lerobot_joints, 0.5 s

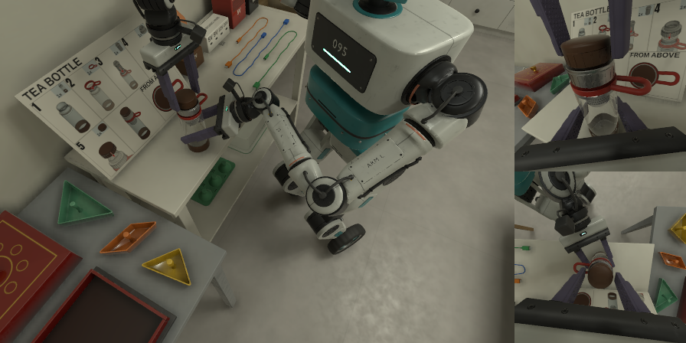R joints 114 36 -98 91 109 -96 -63, 480 -179 200, 0 0 -100, 89 45 0, 70. L joints 55 1 -85 101 -2 -72 -111, 497 -188 70, 77 -46 -44, -51 -86 0, 67. Torso joints 294. Base. Camera 591 416 718, -26 -48 -84, -87 49 -1
{"right_j1.pos": 113.8, "right_j2.pos": 36.3, "right_j3.pos": -98.2, "right_j4.pos": 90.8, "right_j5.pos": 109.3, "right_j6.pos": -96.0, "right_j7.pos": -62.6, "right_grip.pos": 54, "left_j1.pos": 55.5, "left_j2.pos": 1.2, "left_j3.pos": -84.6, "left_j4.pos": 100.9, "left_j5.pos": -1.7, "left_j6.pos": -72.0, "left_j7.pos": -111.2, "left_grip.pos": 52, "t1.pos": 294.1, "forward.pos": 0.0, "left.pos": 0.0, "turn_left.pos": 0.0}

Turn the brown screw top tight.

{"right_j1.pos": 113.9, "right_j2.pos": 36.2, "right_j3.pos": -98.3, "right_j4.pos": 90.7, "right_j5.pos": 109.3, "right_j6.pos": -95.9, "right_j7.pos": -59.5, "right_grip.pos": 37, "left_j1.pos": 55.5, "left_j2.pos": 1.2, "left_j3.pos": -84.6, "left_j4.pos": 100.8, "left_j5.pos": -1.7, "left_j6.pos": -72.1, "left_j7.pos": -111.3, "left_grip.pos": 41, "t1.pos": 294.1, "forward.pos": 0.0, "left.pos": 0.0, "turn_left.pos": 0.0}
